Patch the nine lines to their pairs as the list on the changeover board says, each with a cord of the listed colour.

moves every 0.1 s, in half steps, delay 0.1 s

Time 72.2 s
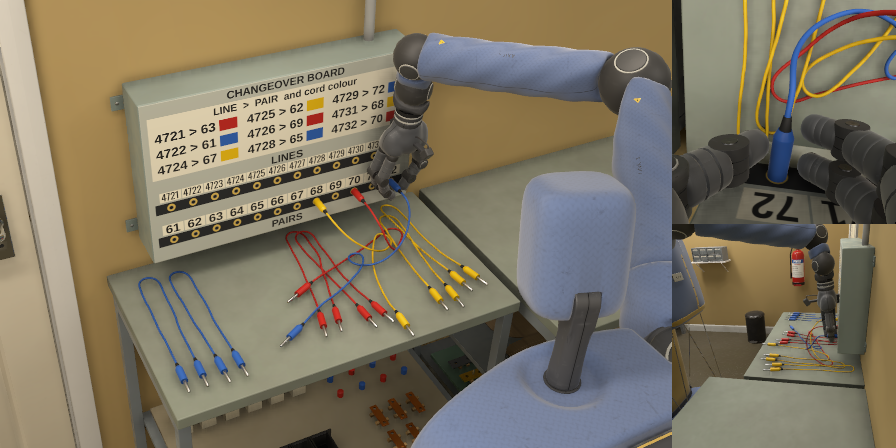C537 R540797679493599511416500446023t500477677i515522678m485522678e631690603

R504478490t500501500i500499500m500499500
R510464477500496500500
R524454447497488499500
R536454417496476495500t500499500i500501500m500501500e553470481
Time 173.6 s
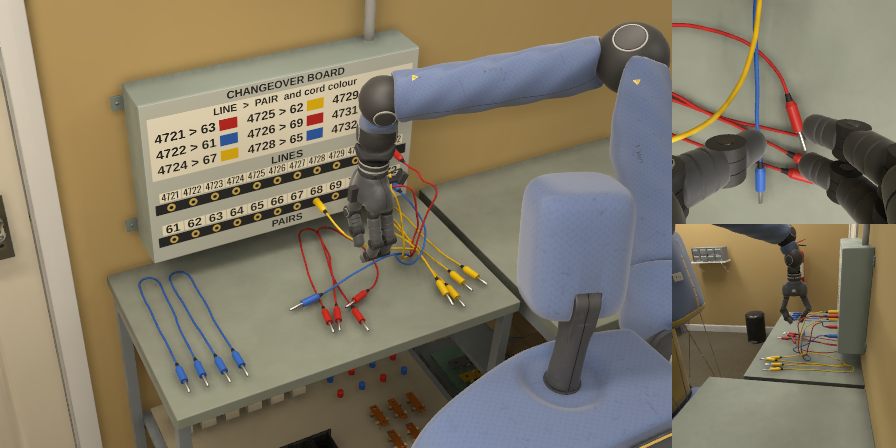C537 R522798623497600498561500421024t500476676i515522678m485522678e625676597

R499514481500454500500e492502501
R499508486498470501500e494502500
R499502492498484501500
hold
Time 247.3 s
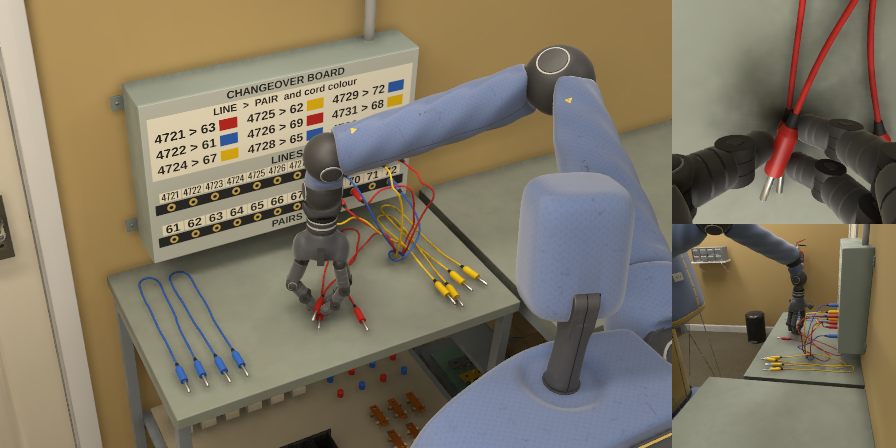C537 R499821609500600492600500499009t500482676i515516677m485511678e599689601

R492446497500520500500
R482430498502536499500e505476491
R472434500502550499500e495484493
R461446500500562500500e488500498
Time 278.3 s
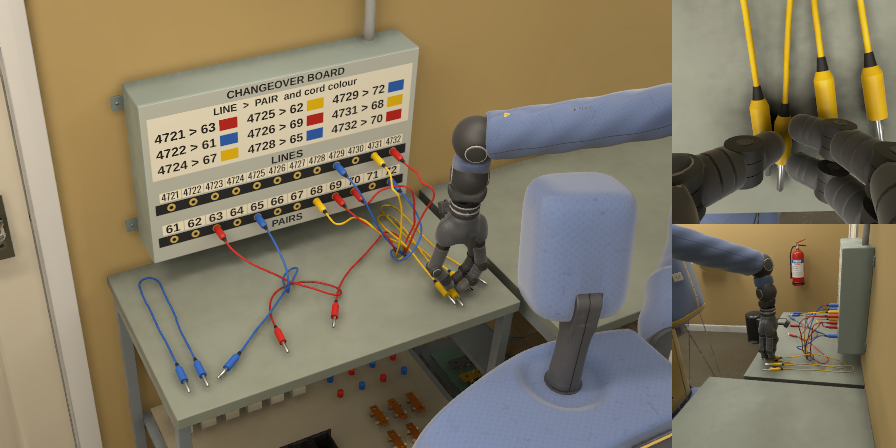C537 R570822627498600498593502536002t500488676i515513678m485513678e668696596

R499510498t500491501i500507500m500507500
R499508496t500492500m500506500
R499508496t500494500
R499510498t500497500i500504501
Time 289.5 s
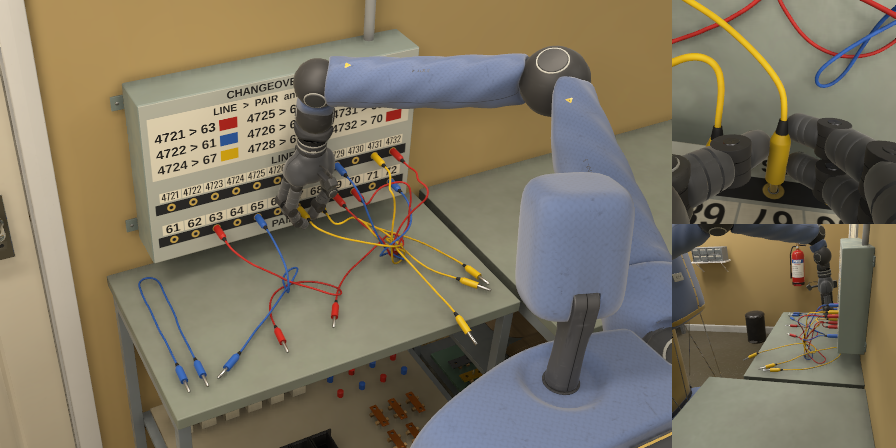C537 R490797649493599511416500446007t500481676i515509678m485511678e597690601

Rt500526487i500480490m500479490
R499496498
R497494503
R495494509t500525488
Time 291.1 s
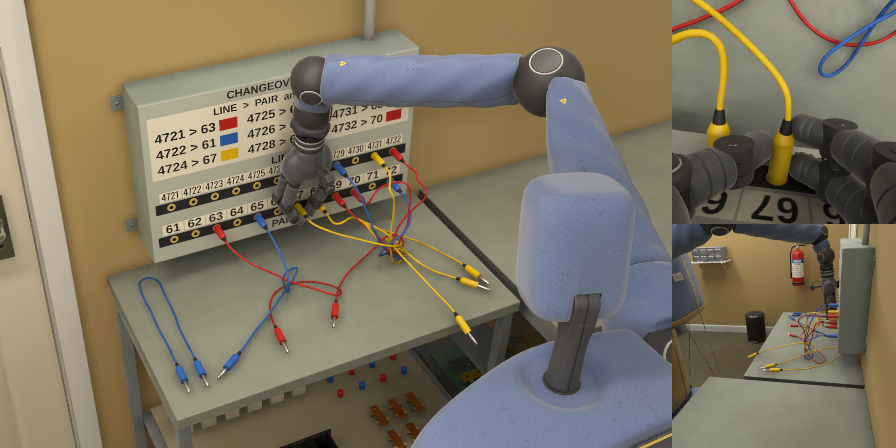C537 R489797652493599511416500446015t500480676i515517677m485517677e594690601

Rt500496501i500506501m500505501
R500494496t500499500i500501500m500501500
R504480490
R508462482500496500500t500501500
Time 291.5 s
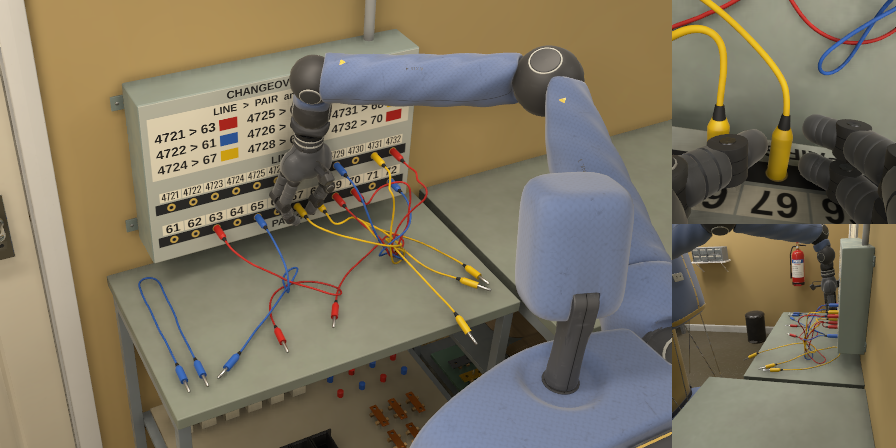C537 R489796652493599511416500446023t500477677i515522678m485522678e595689600

R516438465500488500500i500499500
R525420449499478498500t500499500i500501500m500501500
R534408433496466495500i500501500e539440480
R541410425493454494500e542436477
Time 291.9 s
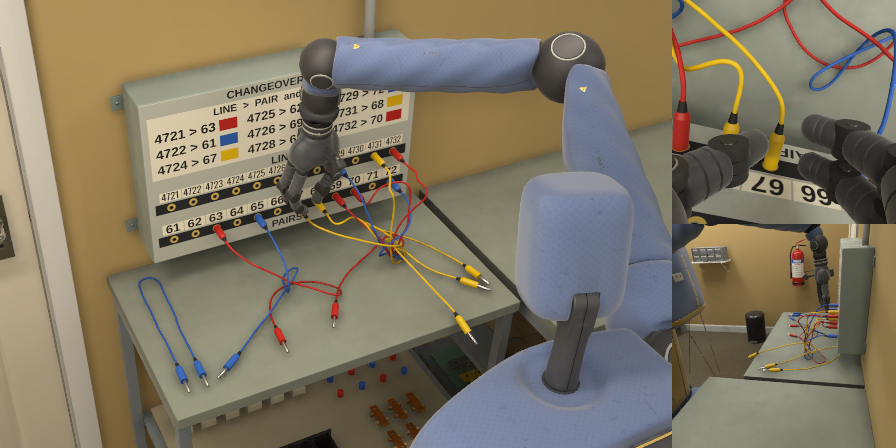C537 R494780641492599509426500433023t500476677i515522678m485522678e604678597

R549424429495442493500
R557442438495432493500e552450479
R561466454496426495500e551442471
R561486465497424497500e550452474
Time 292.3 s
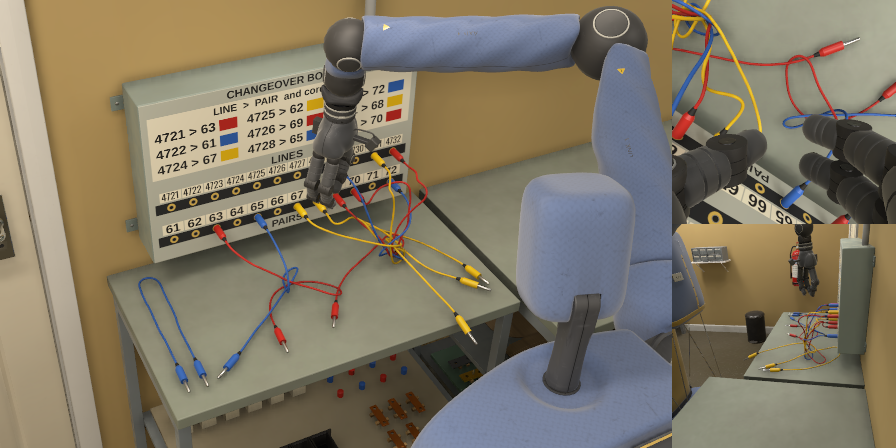C537 R507767628493600504467501406024t500476677i515523678m485523678e617664591

R562498471497426497500e550474484
R562504477499426496500e550492495
R563504479499426498500e552502501
R562504477499426498500
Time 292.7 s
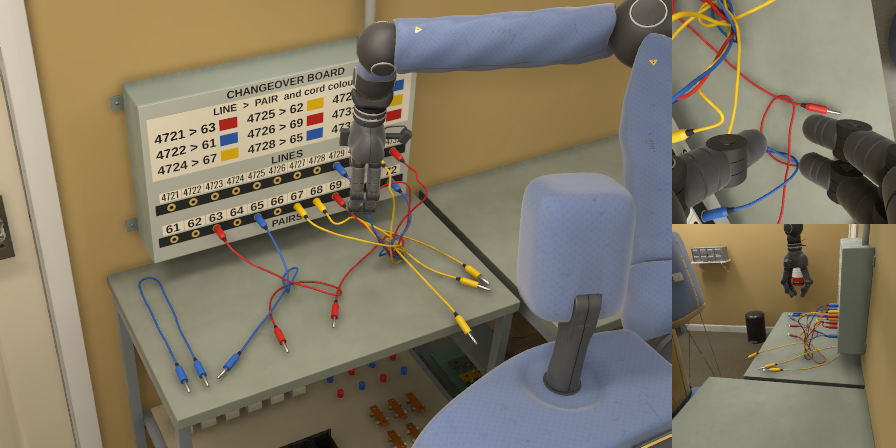C537 R521768623494600499524501403024t500476677i515523678m485523678e629660589

R561502476499426498500
R559502476499426498500
R559502476499426498500e539486484
R562506477501426497500e538484483
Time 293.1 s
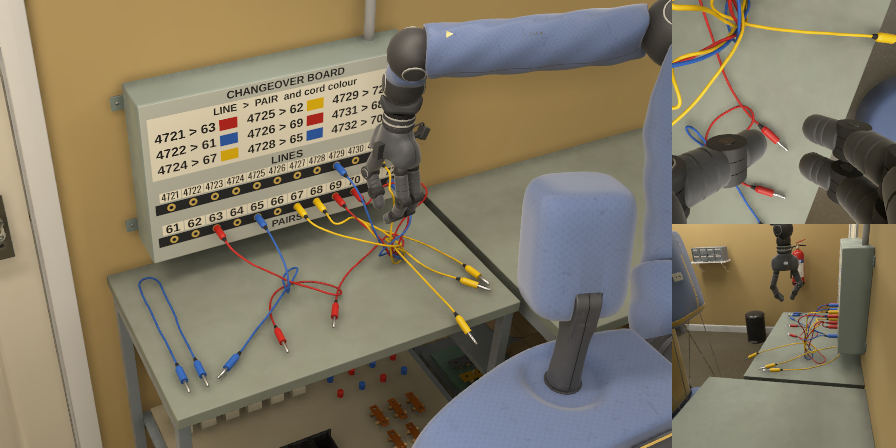C537 R535770618496600496573500431024t500476677i515523678m485523678e640657585

R560502478501426497500e540486482
R560502478499426498500e543500489
R559504476499426498500e546506492
R561506476500426500500e545500489
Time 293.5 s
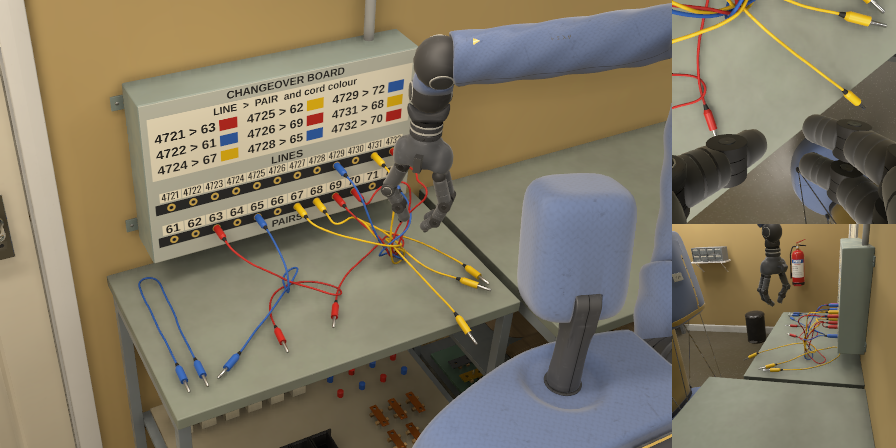C537 R548771614499600496598501482024t500476677i515523678m485523678e651656582

R559514476500426500500e547510494
R559526476501428497500e552534507
R558556479501430497500
R553584481499436498500
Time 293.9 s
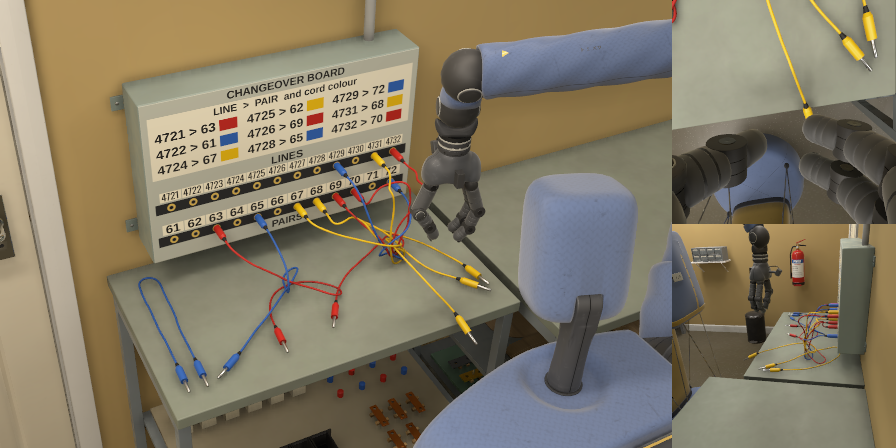C537 R562779609501600496593500537024t500476677i515523678m485523678e662661581

R543596483500448500500e536574531
R533592485500462500500e531578535
R523570489500476500500
R512544491500484500500
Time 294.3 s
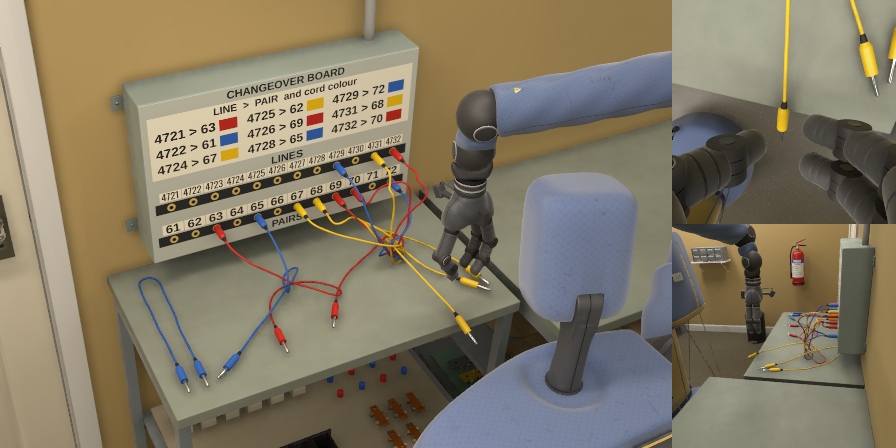C537 R570799607503600497577500564024t500476677i515523678m485523678e667673587

R504520494
hold
hold
R502508488512504502500t500501500i500499500m500499500e512522504
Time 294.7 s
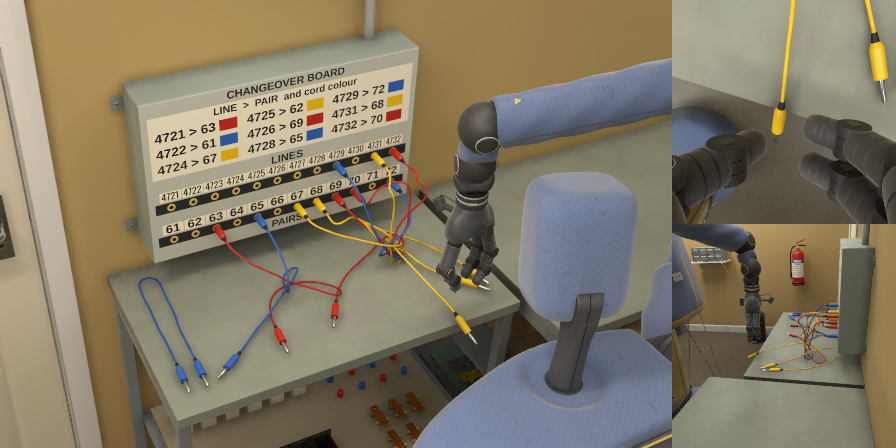C537 R571801606503600497575500566024t500476677i515523678m485523678e668675588

R503522480524508501500e517538510
R503534471535510501500e503532514
R501540465542512503500
R500544461546512501500
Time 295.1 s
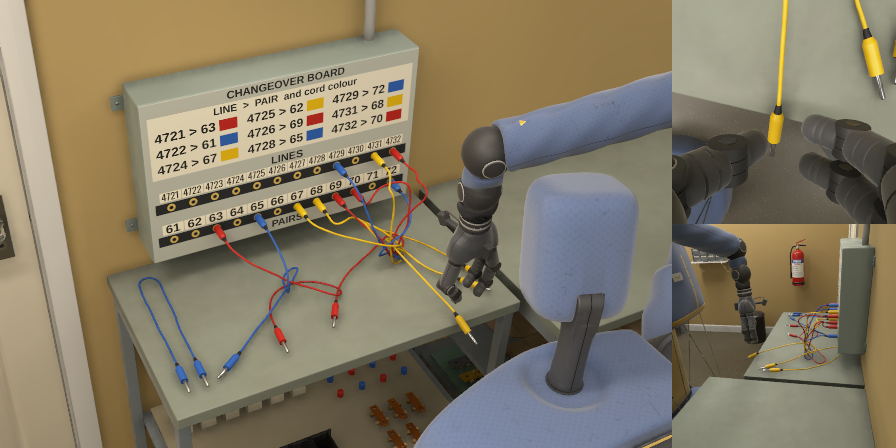C537 R571809602502598520580486559022t500477677i515522678m485522678e667680590

R502546462545510499500
R502552478536506499500
R503556497525504499500e416526531
R503546507514502499500e453528523
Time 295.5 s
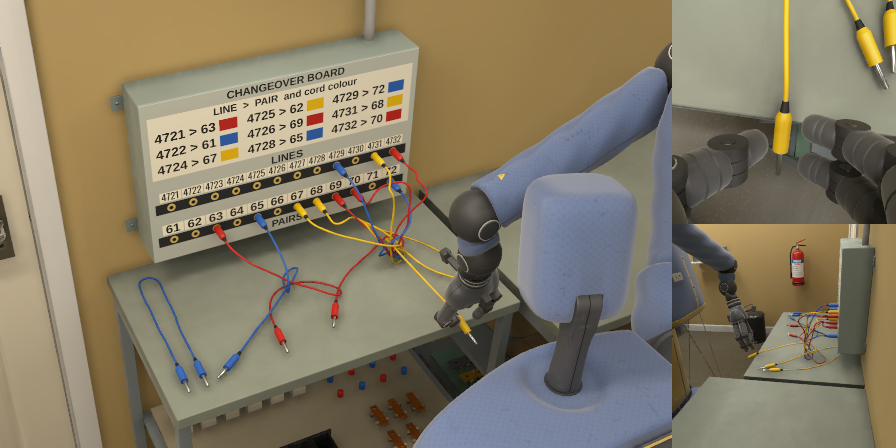C537 R572821598505589546582470548022t500477677i515522678m485522678e646682598

R504532509e488528513
R504522509e507524508
R501514508
R499508503
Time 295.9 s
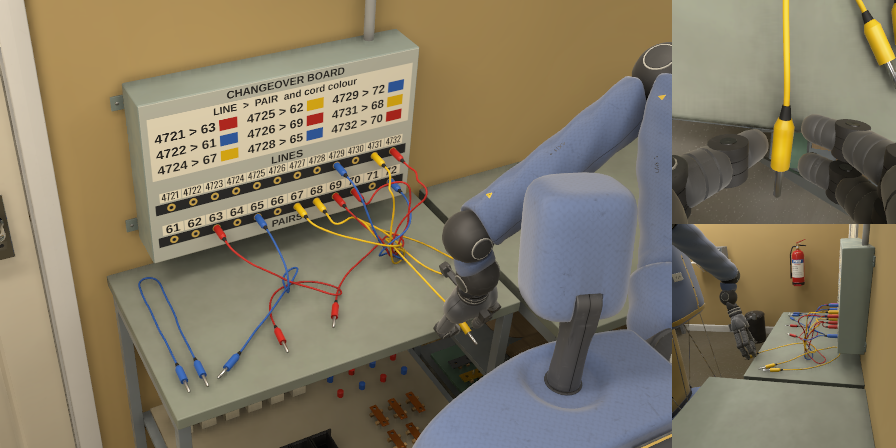C537 R573827601506588548582469547022t500477677i515522678m485522678e643686600

Rt500504500i500496500m500495500
Rt500505500i500495500
Rt500505500i500495500m500495500
Rt500506500i500494500m500494500
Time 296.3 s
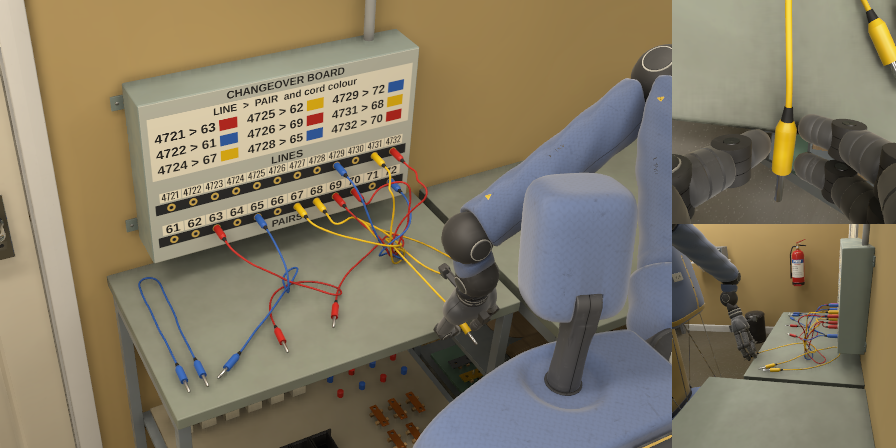C537 R573828601506588548582469548015t500480677i515519679m485517678e643687600

Rt500506500m500495500
Rt500503499i500493499m500494499
Rt500503499i500497499m500498499
Rt500510496i500492497m500493497
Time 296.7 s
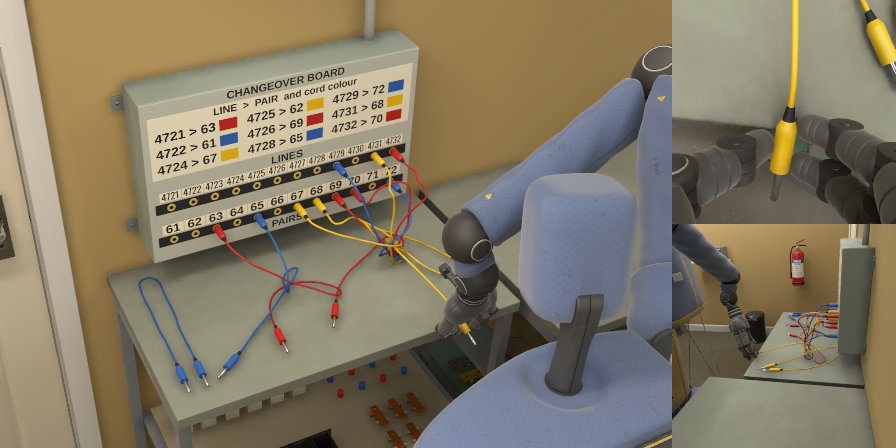C537 R573827601506588548582469547012t500481678i515518679m485514679e643687600

Rt500517493i500487495m500489495
Rt500522490i500483493m500485494
Ri500483493
Rm500484493
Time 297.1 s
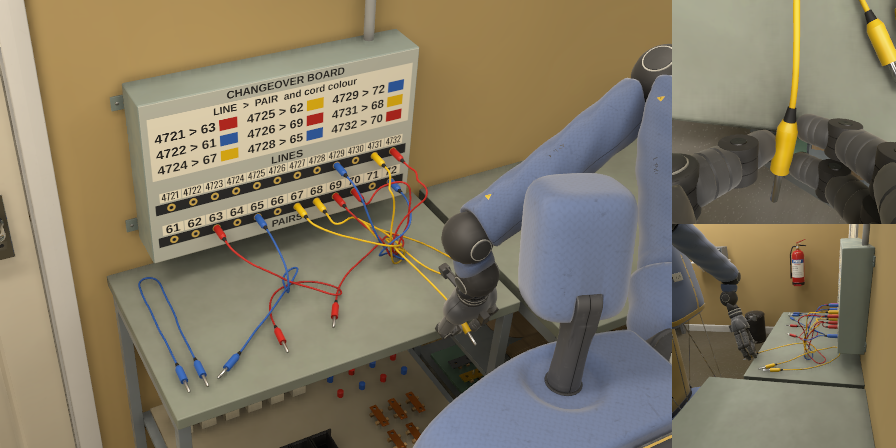C537 R573827601506588548582469547009t500484677i515517678m485514678e643687600

Rt500519491
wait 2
R497484499494504502500t500521491i500482493m500483493
R496468501488510503500
R488444503483522505500t500519492i500484494m500485494
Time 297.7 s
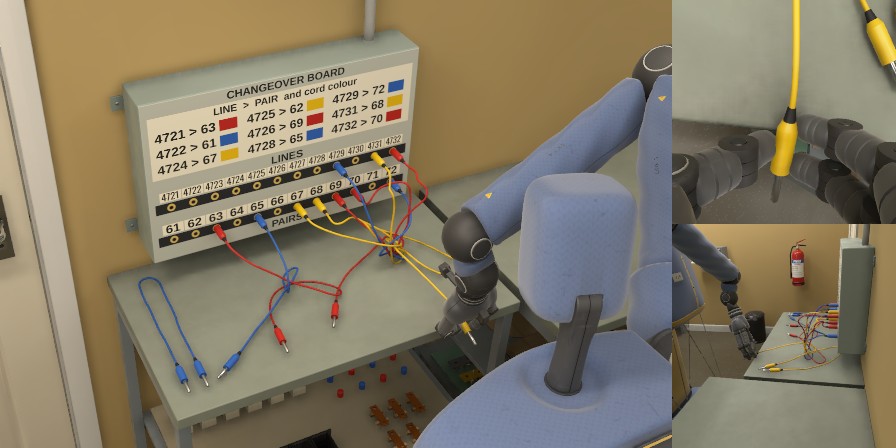C537 R573826601506589545583471547009t500484676i515517678m485514678e647685598

R473426507477534507500t500521490i500482493m500483493
R451426507471548509500e508462482
R433430510470558510500
R421436512472562511500
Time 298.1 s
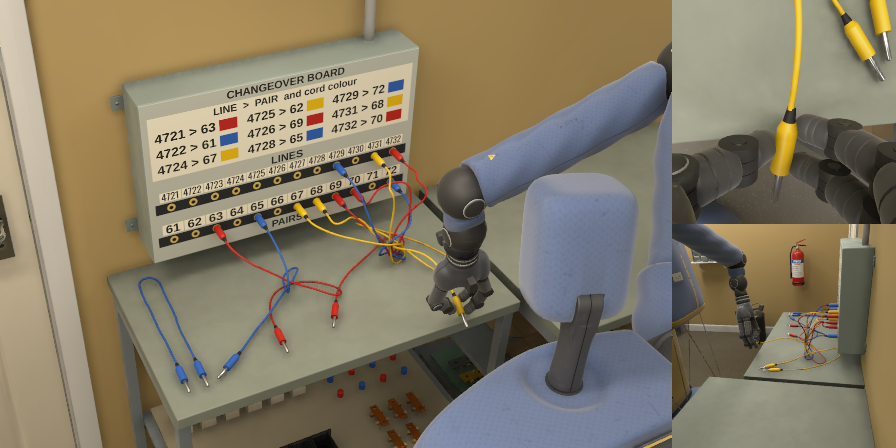C537 R565812602511596525596483524009t500484676i515517678m485514678e648677595

R420446510475562514500
R420450510479562517500
R419450508483562517500e490508506
R419450507489562515500e483504505
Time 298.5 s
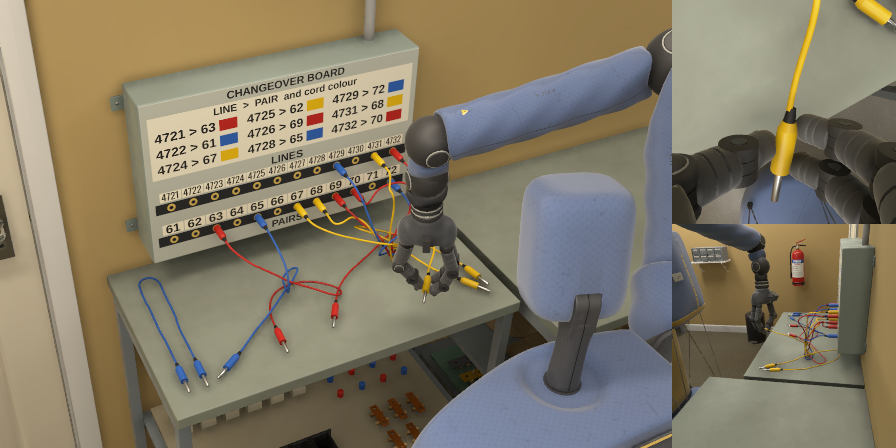C537 R548800605506600503598495479009t500484676i515517678m485514678e643677596

R418452505493564514500e474506506
R417456503497564510500e462506508
R419460502500564504500e447500508
R420462499501566502500e436478495
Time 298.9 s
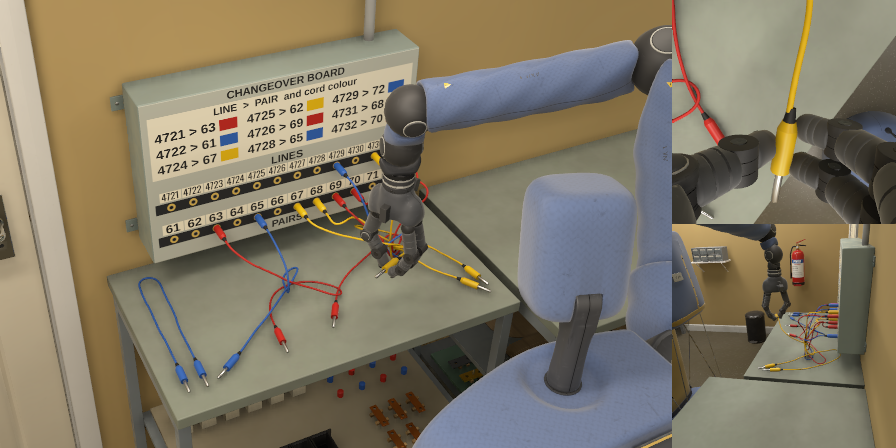C537 R529791606498600498576500435009t500484676i515517678m485514678e634676597

R420460499501566502500e430464487
R420458499501564502500e432476491
R420460499501566502500e432492497
R421464501500566500500e426484488
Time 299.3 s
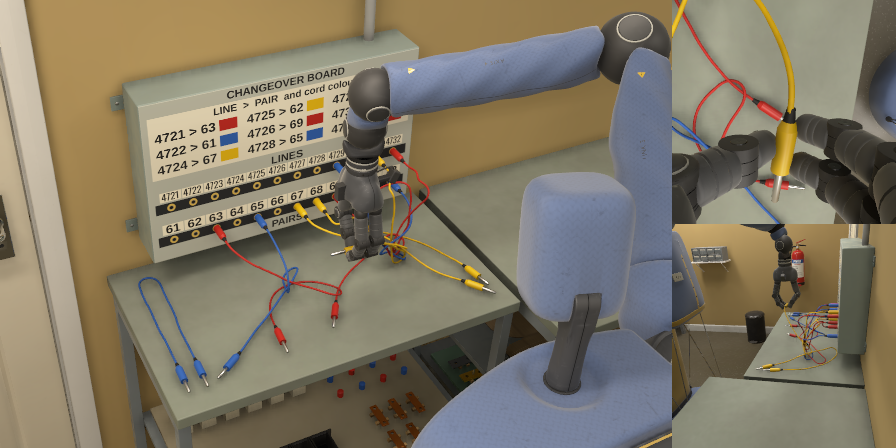C537 R511782607497600499535500406009t500484676i515516678m485514678e618670595

R420464504500566500500e421472480
R419466507503566501500e423486485
R420472510503564501500e422490484
R420478517503566501500e418488479
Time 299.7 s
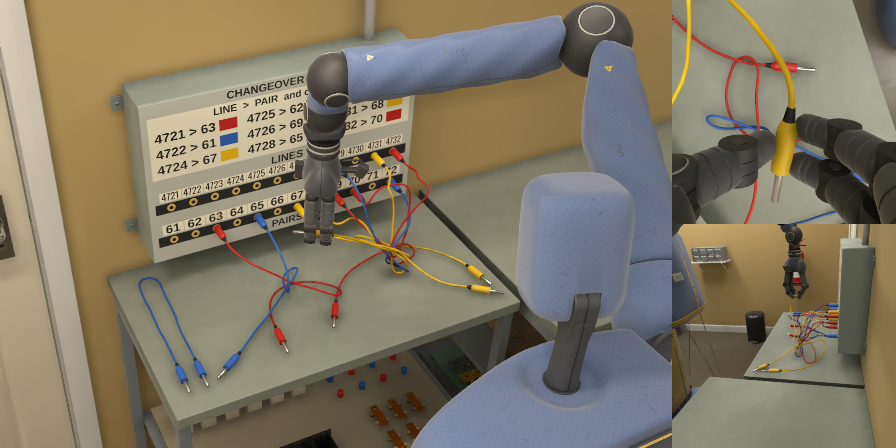C537 R493775609497600500484500401009t500484677i515516678m485514678e600665590

R422482520503566501500e416502484
R420488527501566502500e414518489
R419496534501564502500e408512479
R425506545503556501500e408518479
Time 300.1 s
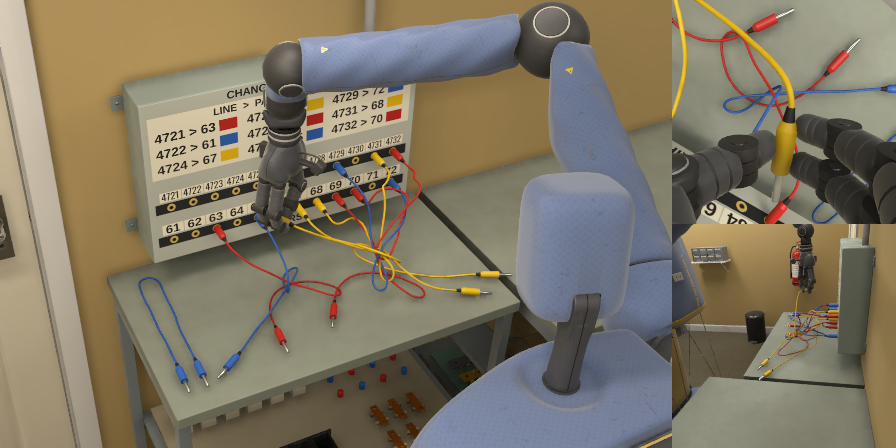C537 R476773615497600501438500421009t500484677i515516678m485514678e581665586

R435510552503548501500e413534487
R454514546503532501500
R474514536503518501500
R490506517503508501500
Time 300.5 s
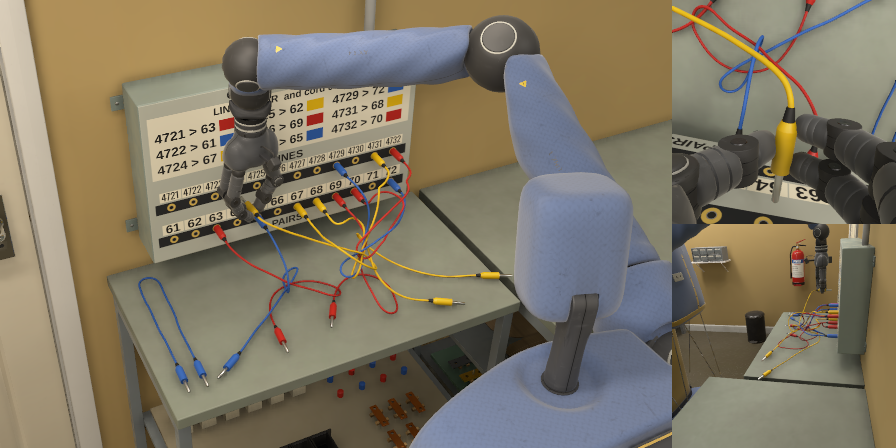C537 R463776626498600503417500444009t500484677i515516678m485514678e567671584

R496498501
R499496496
hold
hold
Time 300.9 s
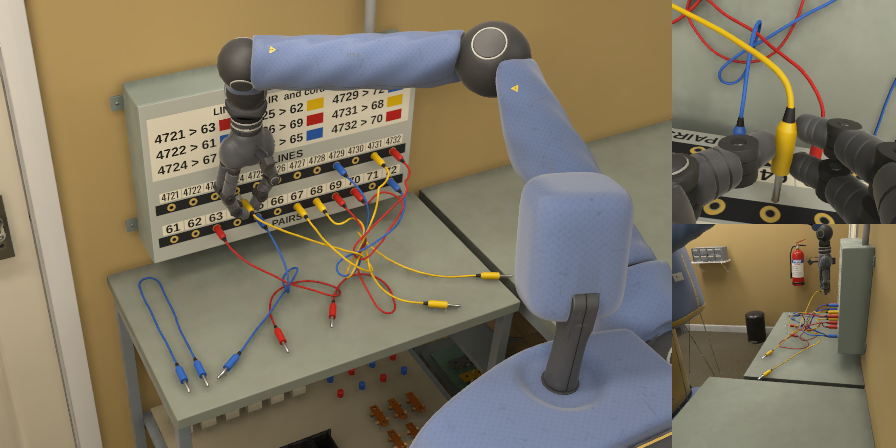C537 R462776628498600503416500446009t500484677i515516678m485514678e566672584

hold
hold
hold
hold
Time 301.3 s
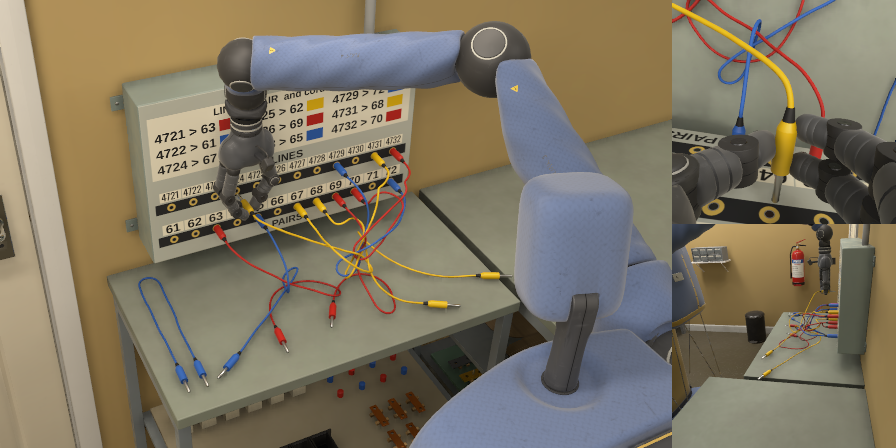C537 R462777628498600504416500446009t500484677i515516678m485514678e567672584

R496498506497504499500
R493500514497506499500
R490500517
R491498514
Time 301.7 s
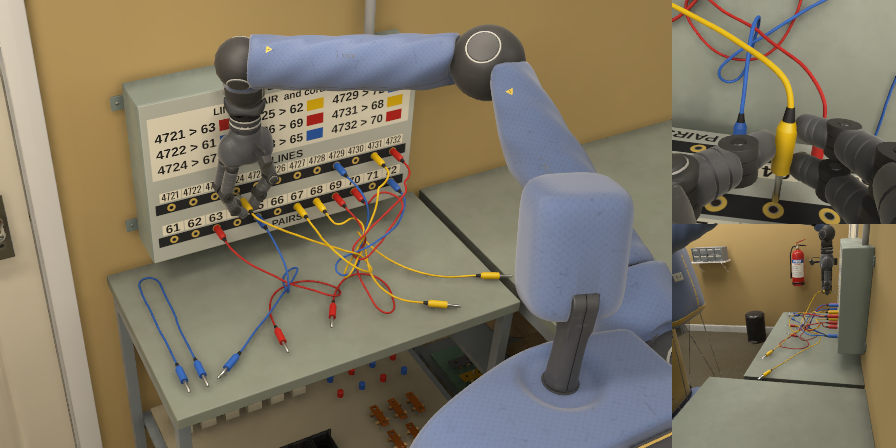C537 R461777631499600502415500448009t500484677i515516678m485514678e563674583

R492496512
R492496512
R492498512
R492498512503502501500
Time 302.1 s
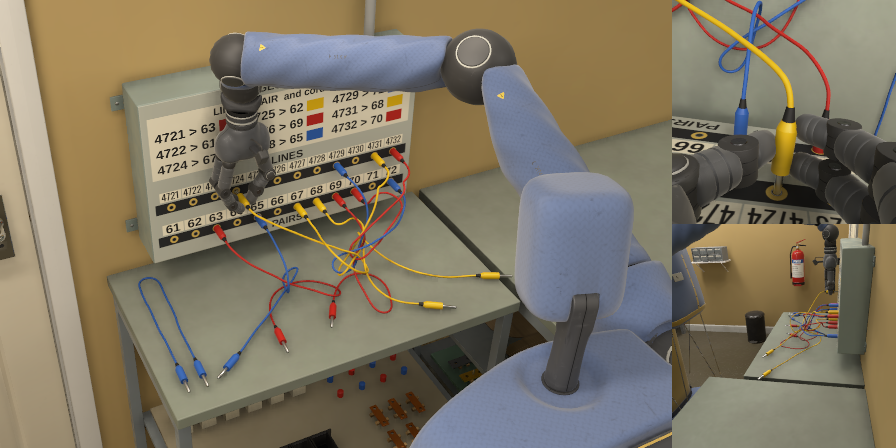C537 R460777634499600502415500448009t500484676i515516678m485514678e560675583

R495498509
hold
hold
hold
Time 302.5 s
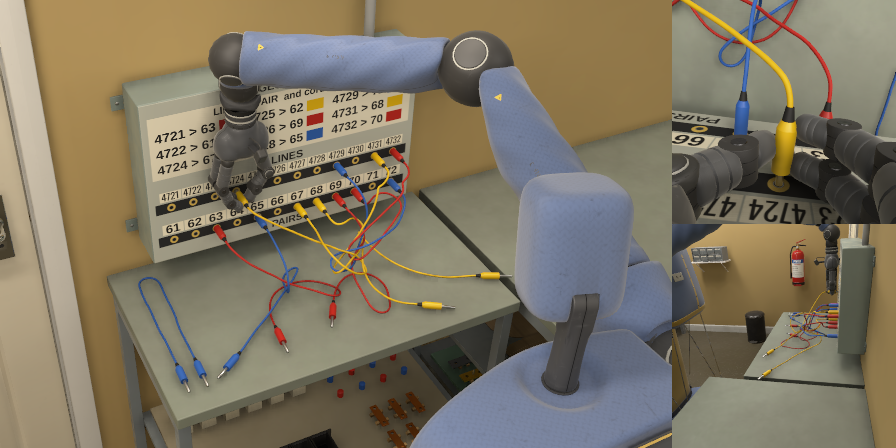C537 R459777635498600503414500448009t500484676i515516678m485514678e560675583

hold
R502500495505498502500t500511496i500491497m500491497
R504500490509496505500t500501500i500499500m500499500
R507500484509498507500t500499500i500501500m500502500
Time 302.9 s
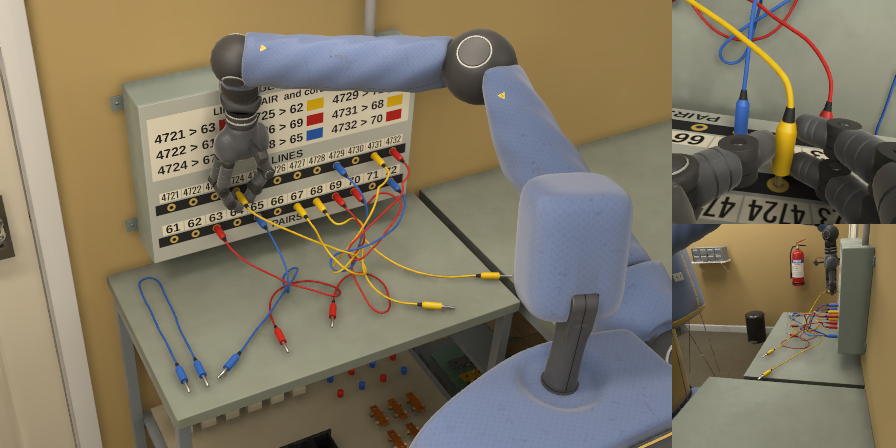C537 R459777635496600507415500447010t500483677i515517679m485515679e564674584

R506500483509498507500t500497500i500503500m500503500
R503498486t500497499i500504499m500503499
R499496492503500501500i500503500
Ri500502500m500502500
